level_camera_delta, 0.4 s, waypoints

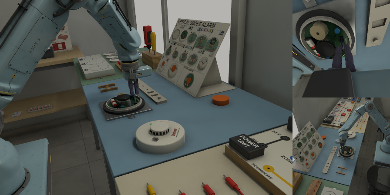R -80 328 866, 0 100 0, 94 0 34, 8. Base. Camera 384, -4 38 92, 100 9 0

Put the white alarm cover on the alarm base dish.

R528472485500502500552 B500500500
